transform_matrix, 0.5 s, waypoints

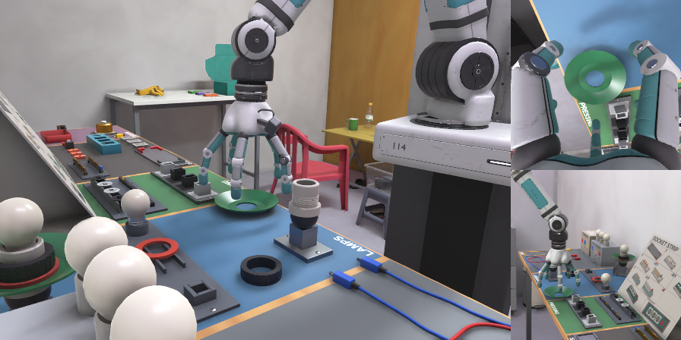R 389 -247 60, 3 -1 -100, 20 -98 2, 148, tips 0 -82 147, 78 -25 147, 48 67 147, -48 66 147, -78 -26 147. Camera 928 259 289, -71 -64 -28, -67 74 2
matrix: 0.979 0.203 0.026 0.389 0.204 -0.979 -0.014 -0.247 0.022 0.019 -1.000 0.060; gripper: 0.148; thumb: 0.000 -0.082 0.147; index: 0.078 -0.025 0.147; middle: 0.048 0.067 0.147; ring: -0.048 0.066 0.147; little: -0.078 -0.026 0.147

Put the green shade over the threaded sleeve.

matrix: 0.971 0.241 -0.001 0.387 0.241 -0.971 0.001 -0.251 -0.001 -0.001 -1.000 0.054; index: 0.077 -0.025 0.147; middle: 0.048 0.066 0.147; ring: -0.048 0.067 0.147
